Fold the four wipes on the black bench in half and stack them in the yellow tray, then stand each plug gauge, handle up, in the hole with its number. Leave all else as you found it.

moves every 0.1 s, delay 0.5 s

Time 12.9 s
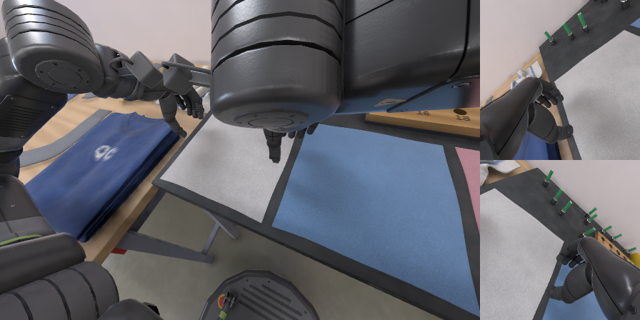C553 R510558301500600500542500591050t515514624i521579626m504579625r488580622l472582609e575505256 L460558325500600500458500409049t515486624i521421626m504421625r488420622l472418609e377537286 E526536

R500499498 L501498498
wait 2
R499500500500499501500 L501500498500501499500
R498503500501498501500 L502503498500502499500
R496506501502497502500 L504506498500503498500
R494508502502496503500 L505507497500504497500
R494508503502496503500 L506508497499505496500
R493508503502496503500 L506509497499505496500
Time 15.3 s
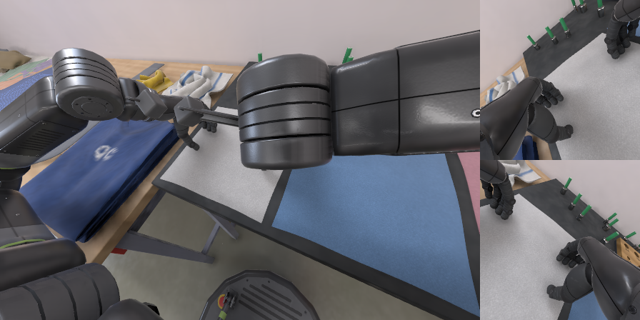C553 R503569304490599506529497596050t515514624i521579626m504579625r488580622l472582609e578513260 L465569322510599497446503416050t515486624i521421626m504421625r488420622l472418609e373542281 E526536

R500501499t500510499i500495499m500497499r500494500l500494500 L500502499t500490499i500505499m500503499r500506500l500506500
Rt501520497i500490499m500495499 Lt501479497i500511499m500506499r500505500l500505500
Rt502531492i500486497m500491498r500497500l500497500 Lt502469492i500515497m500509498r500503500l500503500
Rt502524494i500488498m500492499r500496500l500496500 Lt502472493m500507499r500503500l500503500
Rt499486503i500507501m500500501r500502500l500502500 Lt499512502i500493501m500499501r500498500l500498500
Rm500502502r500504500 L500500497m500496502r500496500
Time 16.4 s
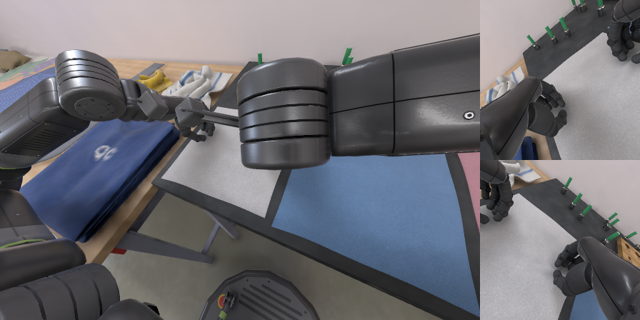C553 R503569305490599506529497596016t516538620i521566624m504573624r488572622l472574609e578514260 L465569323510599497446503416015t517462620i521435623m504428623r488428621l472425609e373542281 E526536

Rt501514497i500494499m500497499r500496500 Lt501488498i500506499m500503499
Rt501515497i500493499m500495499 Lt501487497i500506499m500505499r500502500l500502500
Rt501514496i500492499m500494499r500498500l500498500 Lt501489497i500506498m500506499r500502500l500503500
Rt500506498i500496499r500497500l500497500 Lt499508502i500500501m500499501r500501500l500501500
Rt500505499i500496499m500493499r500497500l500497500 Lt499507503i500498501m500500501r500502500l500502500
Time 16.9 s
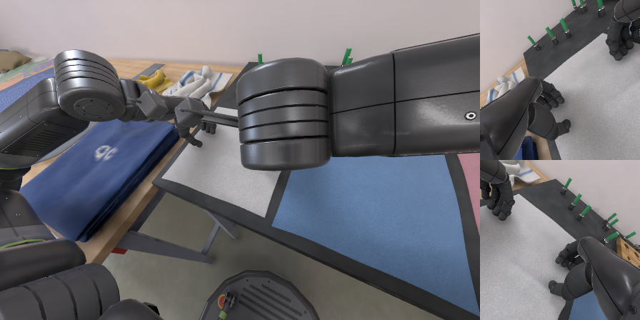C553 R503569305490599506529497596035t515523624i521572625m504573625r488570622l472572609e578514260 L465569323510599497446503416032t515475624i521428625m504427625r488430622l472428609e373542281 E526536

Rt500500501i500499500m500495500r500497500l500497500 Lt499509503m500499501
Rt498487504i500503502m500498501r500499500l501500500 Lt500501500i500501500
Rt499490504i500505502m500501501r500498500l500498500 Lt501491497i500506498m500503499r500501500l500501500
Rt500499501i500499500m500499500l500498500 Lt502482494i500511497m500506499
Rt501511497i500494498m500497499r500498500 Lt502477491i499513496m500508498
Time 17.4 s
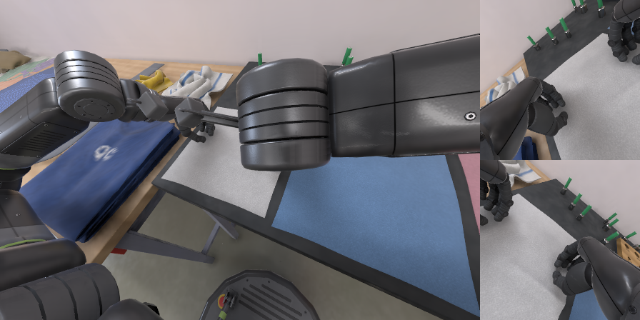C553 R503569305490599506529497596009t517542620i521562624m504570624r488566622l472568609e578513260 L465569323510599498446504416019t516466623i521435625m504428625r488434621l472431609e373542281 E526536

Rt502517494i500491497m500495499l500498500 Lt502480491i499511497m500509498r500501500l500501500
Rr500499500 Lt498516506i500493503m500498501l501502500
Rt500505498i500498499 Lt500506503i500500501m500499501r500502500l501503500
Rt500504498i500497499m500496499r500499500 Lt500500501i500504499m500500501r500504500l500503500
Rt501508497i499495499m500496499l500499500 Lt502485494i500510497m500503500
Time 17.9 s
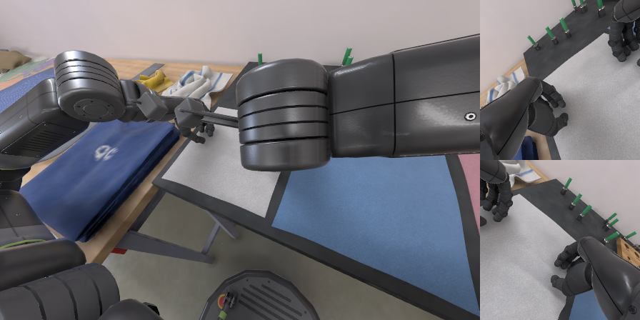C553 R503569305490599506529497596018t515533624i521564625m504568625r488563622l472565609e578513260 L465569323510599498446504416010t516460621i521440623m504428624r488435621l472433609e373542281 E526536

Rt501512495i499492498m500495499r500499500 Lt502483492i500510496m500505499
Rt502515492i499490496m500494498r500498500l500499500 Lt503481491i500511496m500506499r500502500l500501500
Rt503515492i500488495m500494498r500497500l500498500 Lt503483491i499512495m500506498r500502500
Rt503515492i500487495 Lt503483491i499514495m500504499r500503500l500502500
Ri499486495m500495499r500497500l500498500 Lt503484491i499515494m500503499r500504500l500503500
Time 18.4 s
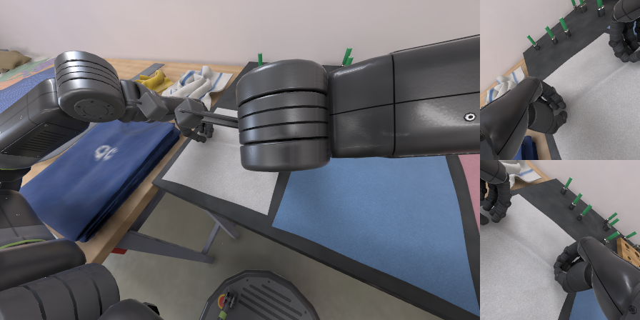C553 R503569305490599506529497596000t516548619i521558623m504564624r488562622l472563609e578514260 L465569323510599497446503416002t516456621i520443623m504434624r488437622l472437609e373542281 E526536

Lt500514506i500501501m500499503r500504500
Rt503514493m500495499r500497499l501498500 Li500501501m500499503r500501499
Rt503513494i499487495r500497499 Lm500501502r500501499
Rt503511495i500488496l500498500 Lm500503501
Rt502509496r500498500 Lt501493498i500504499m500501500r500501500l500504500
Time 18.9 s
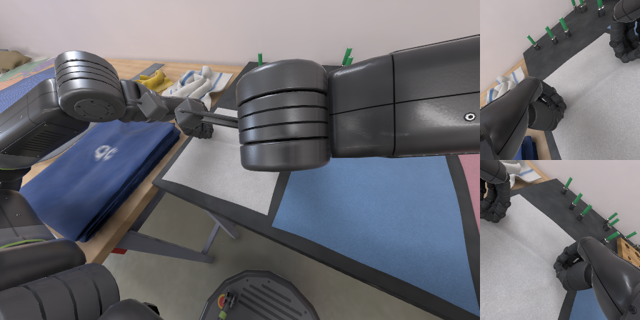C553 R503569305490599506529497596000t516553618i522558624m504560623r488560622l472561609e578514260 L465569323510599498446503416000t515448618i521443624m504441622r488439622l472439609e373542281 E526536

Rt503512494i500486495m501495498 Lt502482493i499509496m500503498r500502499
Rt503516491i499484494m501493498l500499500 Lt504472486i499515493m500506497r500503499
Rt503517490i498484493 Lt504473485i499515493m500507497r500503499
Rt503518490m500493497r500498500
Ri497484493m500493497l500499500 Lt501509504i500500501m500498503r500500501l500502500
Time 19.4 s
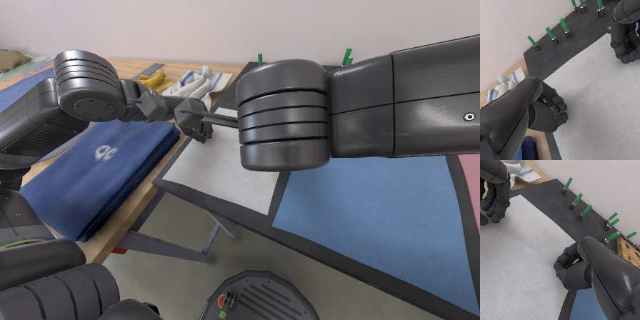C553 R503569305490599506529497596000t515552619i521557625m504559624r488556621l472558609e578514260 L465569323510599498446504416002t515460624i521445625m504441625r488440621l472441609e373542281 E526536

L500500499500500500500t501506505i501503501m500500503r500502501l500505500
Rt504519489i499483493m501492497 Lm500501502r500503501l500505500
Lt501497501i500506499m500503501r500504500l501505500
Li500507499m500504501r500505500
Rr500499500l500499500 Li500507498m500504500r500505500
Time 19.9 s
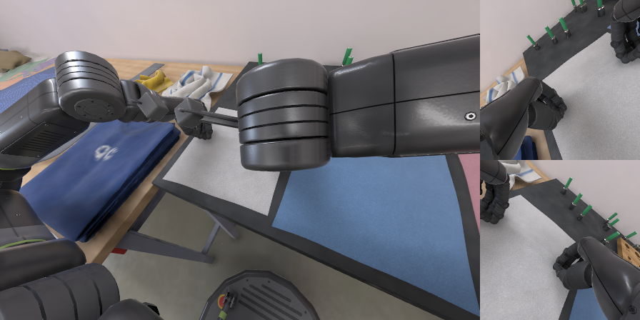C553 R503569305490599506529497596000t515553619i521557625m504559624r488555622l472557609e578514260 L465569323510599497446503416000t514452621i520445625m504445623r488444621l472445609e373542281 E526536

Lt502490497i499506498m500501499r500505500
Lt503476491i498512495m501504498
Lt505464482i497519491m501507496
Lt506464481i498521490m501508496
Li497521490
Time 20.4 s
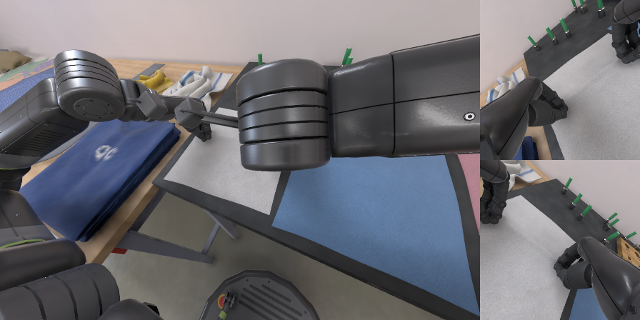C553 R503569305490599506529497596000t515553619i520558625m504559624r488554622l472556609e578514260 L465569323511599498446504416000t514456625i522447626m504447625r487449622l473451609e373542281 E526536

hold
hold
R501499499 L500499498
R501498499 L500498498
hold
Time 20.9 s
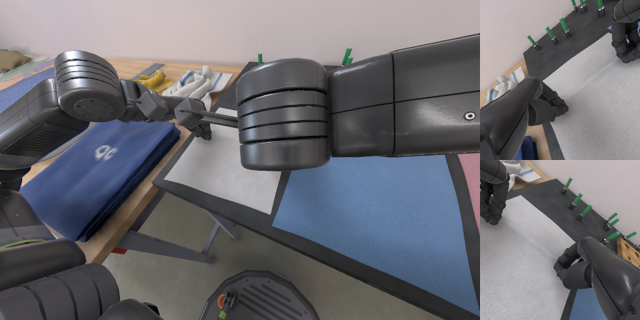C553 R503569305490599506529497596000t515553619i520558625m504558624r488554622l472555609e578514260 L465569323510599497446504416000t513448623i522448626m504448624r487453621l473452609e373542281 E526536

hold
hold
Ri500482492
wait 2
L501497499t505479489i498513494m500502498r499494501l498494502
L501495499t502510501i500491500m500489501r498478503l496479503
L501494499t501538503i500470501m500469502r498464501l498467501
L500494499t501541503i500471500m500472502r500468499l502469498
L500494499t501532501i499477499m500483500r502482498l503481497
L500494499t500517498i499489498m500490498r502492498l503491498
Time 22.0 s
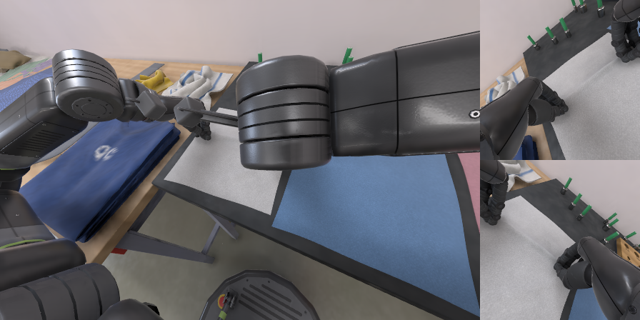C553 R503569304490599506529497596000t515553619i520557625m504558624r488554622l472555609e578513260 L465569322510599497446503416000t513448623i522448626m504448625r487453621l473452609e373542281 E526536

L501495499i499495499m500494499r501497499l501495499
hold
R500498499
R500496499
R500494499
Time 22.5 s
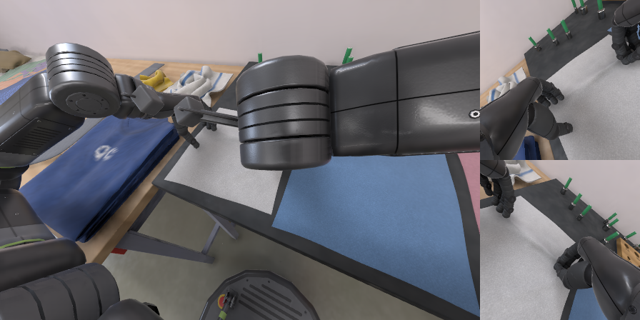C553 R503569304490599506529497596000t515553619i520557625m504558624r488554622l472555609e578513260 L465567322510599497446503416053t515486626i522417627m504418626r486414622l471414610e374542281 E526536

R500494498
R501494498
R501494499
R500493499
R500493499
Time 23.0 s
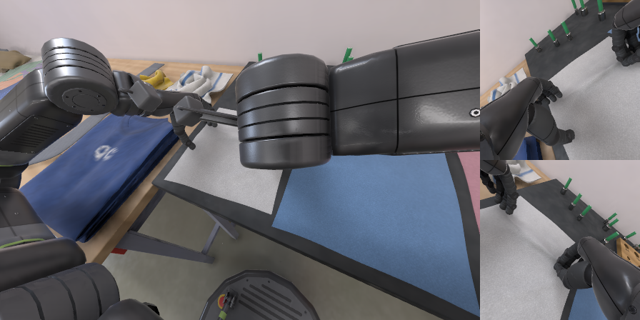C553 R503568304490599506529497596000t514553619i520557625m504558624r488554622l472555609e578513260 L465566322510599497446503416067t515494624i521412626m504412625r487412621l473411609e374541282 E526536

R500494499
R501494499
R501494499
R501494499
R500494499
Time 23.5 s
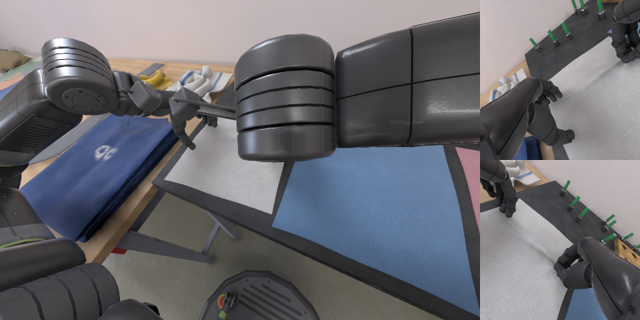C553 R503566304490599506529497596000t514553619i520557625m504558624r488554622l472555609e578512259 L465566322510599497446503416067t515494624i521412626m504412625r487412621l473411609e374541282 E526536

R500494499
R500495499
hold
hold
hold
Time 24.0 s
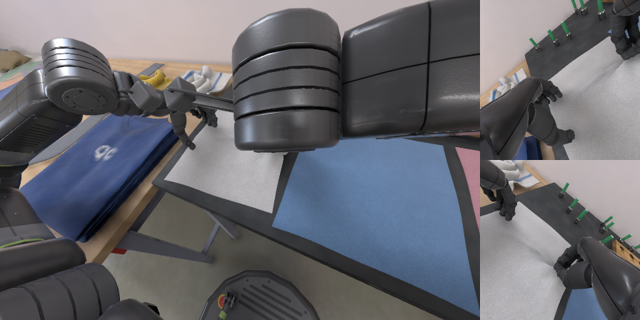C553 R503563304490599506529497596000t514553619i520557625m504558624r488554622l472555609e578511259 L465566322510599497446503416067t515494624i521412626m504412625r487412621l473411609e374541282 E526536

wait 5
L500501499
L500504499
L500505498
L501504498
L501503499
L501503499
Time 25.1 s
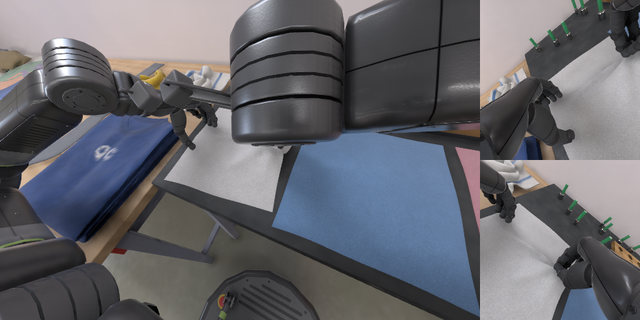C553 R503562305490599506529497596000t514553619i520557625m504558625r488554622l472555609e578510258 L465566322510599497446503416067t515494624i521412626m504412625r487412621l473411609e374541282 E526536

Rt501488505i501499500m500500501r500497500l501498500 L500502499
Rt501490505i501496500m500498501l500497500 L500501499
Rt501491505m500497501l500498500
Ri500494500m500496500 Lt500498500i500502500m500502500r500502500l500501500
Ri500495500m500495500 Lt500495500i500501500m500501500r500506500l500504500
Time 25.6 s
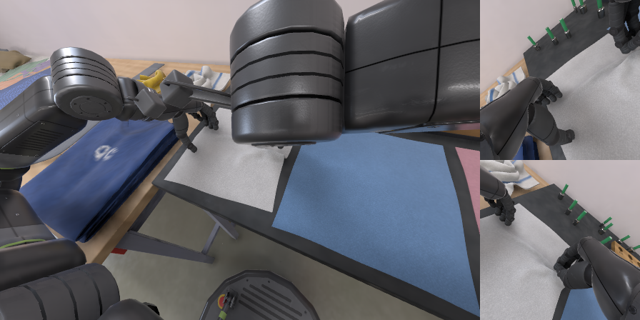C553 R503562305490599506529497596000t514554619i520557625m504557624r488554622l472555609e578510258 L465568322510599497446503416067t515494624i521412626m504412625r487412621l473411609e373542281 E526536

Rt502510497i500493498m500497499 Lt501487500i500505500m500503500l500504500
Rt502513495i500492496m500497498 Lt501474497i499511499m500506499l499501499
Rt501504498i500497498m500500499 Lt502466495i499516499m500509499r500502500l499499498
Rt501503499 L501499499500500500500t502473495i500513499m500509499r500505500l499501498
Rm500499500 L500498498t501485496i500512498m500512499r500510500l499507498
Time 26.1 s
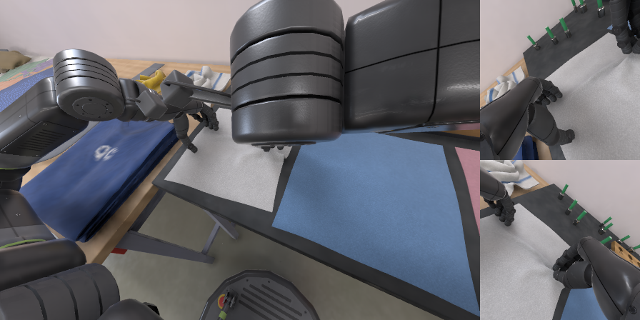C553 R503562305490599506529497596000t514543624i521554626m504553625r488551622l472553609e578510258 L465569323510599497446503416065t515494624i521413626m504413625r487414621l473415610e373542281 E526536

Lt500491498i500510498m500513499r500511500l499509499
Lt500493498i500508498m500510499r500510500l500509500
Rt501503499i500497499 Lt500494498i500506499m500507499r500507500l500507500
Lt500496499i500505499m500506499r500506500l500506500
Lt500502502i500501501m500503500r500505500l500504500
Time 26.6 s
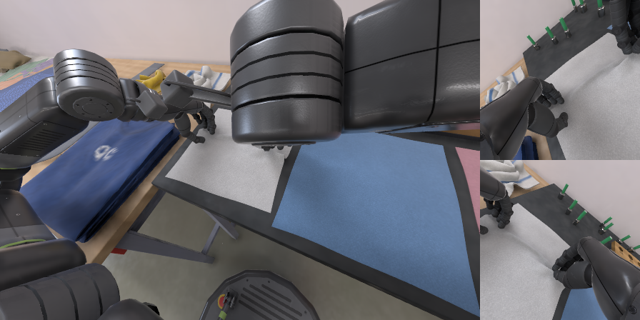C553 R503562305490599506529498596000t514544624i521553625m504553625r488551622l472553609e577510258 L465569322510599496446503416016t517460619i521432624m504424624r487422622l473422609e373542281 E526536

Lt499504503m500502501r500504500l500504500
Lt499507503i500499501m500500501r500503500l500503500
Lt499507503i500498501m500501501r500503500l500504500
Lt499507503m500500501r500503500
Lt499514503i500493502m500497501r500495500l500494500
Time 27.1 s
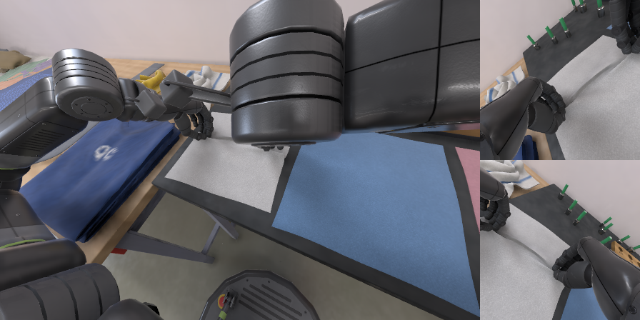C553 R503562305490599506529497596000t514544624i522553626m504553625r488551622l472553609e578510258 L465569322510599497446503416000t517452618i521441622m504436623r487434622l472433609e373542281 E526536

Lt499518503i500486502m500490501r500491500l500488500
Lt500520501i500479501m500483500r500486500l500485500
Lt500518500i500474499m500478499r500484500l500485500
Lt500514500i500487500m500486500l501491500
Lt500511500i500498500m500496500r500492500l501494500
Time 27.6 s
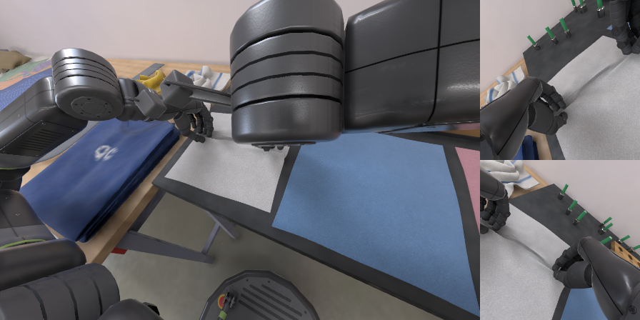C553 R503562305490599506529497596000t514544624i522553626m504553625r488551622l472553609e578510258 L465569322510599497446503416009t515462622i521439624m504436625r487439622l472438609e373542281 E526536

Lt500508500i500505500m500503500l500497500
Li500504500
Lm500502500
Lt500501500
hold
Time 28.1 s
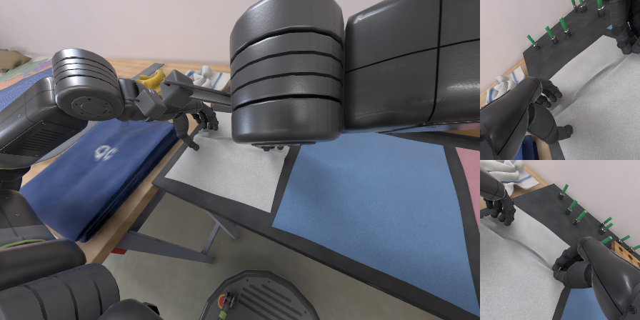C553 R503562305490599506529498596000t514544624i522553626m504553625r488551622l472553609e578510258 L465569322510599497446503416059t515487624i521412625m504413625r487419622l472417610e373542281 E526536

Lt500499500
Rt501495501i500504501m500506501r499507501l499507502
R501500499t500478502i501517502m500515501r499518501l498517502 Lt500499500
Rt500468500i501526501m500525500r500527500l499526501 Lt500498500
Rt500472499i499524499m500525499r501526499l502524498
Ri498515498l503514498 Lt500497500
Rr500508499l502508498
hold
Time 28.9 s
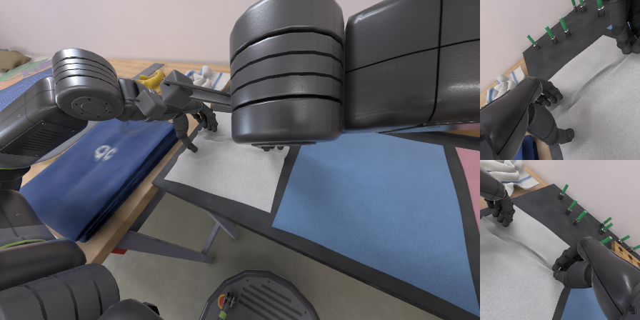C553 R503562305490599506529497596000t514543624i522554626m504554626r487552622l472554610e578510258 L465569322510599497446503416060t515492624i521417625m504417625r487417622l472415610e373542281 E526536

Ri500501500 Lt500498500
hold
hold
hold
R500500499
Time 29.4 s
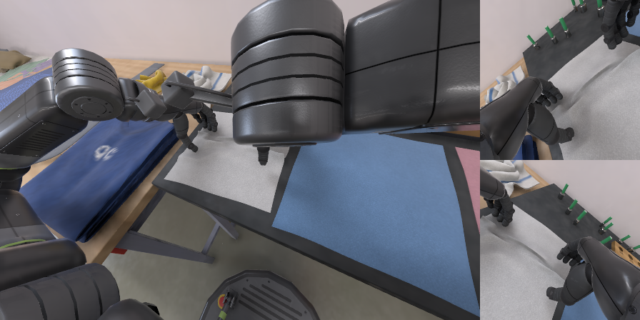C553 R503562305490599506529497596059t515510624i521584625m504584625r487585622l473585609e578510258 L465569322510599496446503416058t515490624i521417625m504417625r487417622l472415610e373542281 E526536

hold
Lt500498500
R501500499
hold
R501500499 Lt500499501
R500500499
hold
R501501499
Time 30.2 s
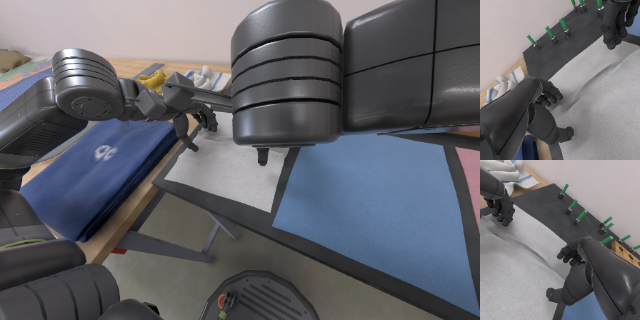C553 R503563305490599506529497596060t515509624i521584625m504584625r487585621l473586609e578511258 L465569322510599496446503416057t515489624i521417625m504417625r487417622l472415610e373542281 E526536

R501501499
R501503499
R501503499 Lt500500499
R501504499
R501503499
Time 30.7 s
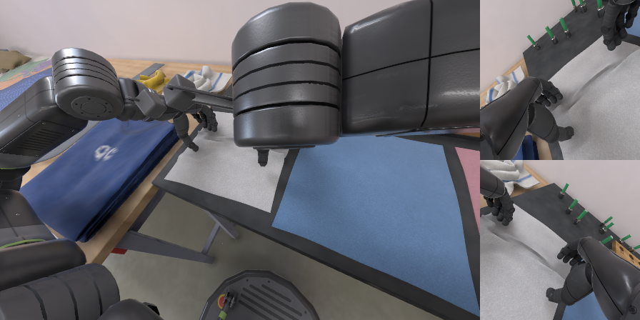C553 R503563305490599506529497596060t515509624i521584625m504584625r487585621l473586609e578511259 L465569322510599496446502416057t515489625i521417625m504417625r487417622l472415610e373542281 E526536

R501503499
R501503499
R501504499
R501504499
R501503499
